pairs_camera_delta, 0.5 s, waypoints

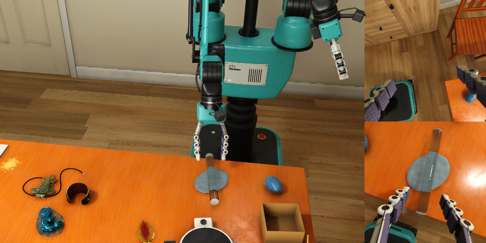R 89 101 1319, 1 96 27, -100 1 -2, 64. L 453 -155 1214, 41 77 49, -14 58 -80, 116. Camera 1659, 0 -81 -59

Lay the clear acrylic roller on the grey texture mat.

R: position x=+0 y=-88 z=-30 rotation rx=-0.1 ry=+0.0 rz=+0.0 | L: position x=+0 y=+0 z=+0
